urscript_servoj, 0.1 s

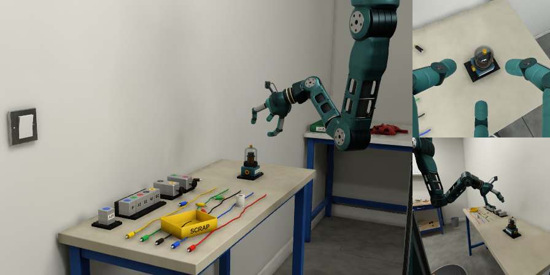R joints 52 4 122 48 -75 98, 434 -298 225, 53 -44 -72, -82 -49 -30, 68, tips 0 -43 153, 36 21 153, -37 21 153. Torso joints 824. Base. Camera 61 1543 519, 31 -93 -18, -95 -31 0
servoj([0.9073, 0.0761, 2.1269, 0.8407, -1.3030, 1.7108])
rq_move(137)
set_thumb([0.000, -0.043, 0.153])
set_index([0.036, 0.021, 0.153])
set_middle([-0.037, 0.021, 0.153])
set_torso([0.824])
set_base([0.000, 0.000, 0.0000])

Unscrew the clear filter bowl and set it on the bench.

servoj([0.9196, 0.0740, 2.1336, 0.8506, -1.3113, 1.7077])
rq_move(136)
set_index([0.037, 0.022, 0.153])
set_base([0.043, -0.001, -0.0381])
